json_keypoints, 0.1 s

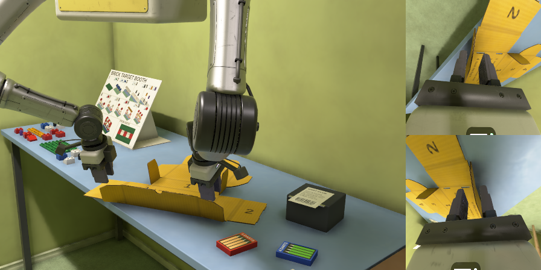R 142 -123 99, 30 7 -95, -94 -13 -31, 26. L 66 186 98, 30 7 -95, 89 33 31, 26. Base. Camera -772 -730 556, 79 55 -27, 57 -82 1
{"right": {"points": [106.3, -132.0, 212.9, 163.9, -120.5, 105.8, 120.4, -126.3, 91.7]}, "left": {"points": [30.1, 178.0, 211.9, 87.0, 193.6, 104.9, 45.8, 178.6, 90.7]}, "base": [0.0, 0.0, 0.000]}

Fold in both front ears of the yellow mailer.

{"right": {"points": [113.3, -132.9, 188.8, 163.0, -121.6, 79.4, 138.4, -124.8, 71.0]}, "left": {"points": [37.5, 176.5, 189.7, 86.5, 190.1, 80.2, 63.1, 181.9, 71.9]}, "base": [0.0, -0.1, 0.000]}
